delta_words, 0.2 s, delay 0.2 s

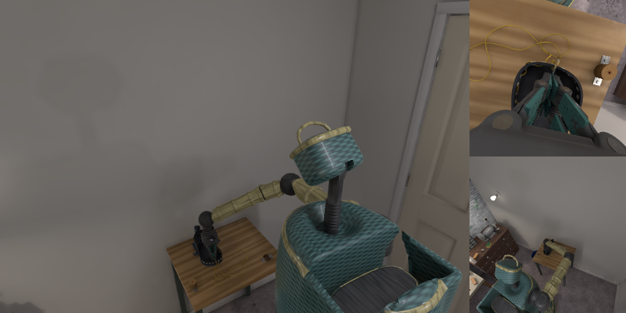R -189 1215 1213, 6 99 -13, -91 0 -42, 1. Camera 1313, -2 45 89, 100 5 0

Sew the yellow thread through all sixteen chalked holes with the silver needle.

R right 0 tipaway 0 open 11
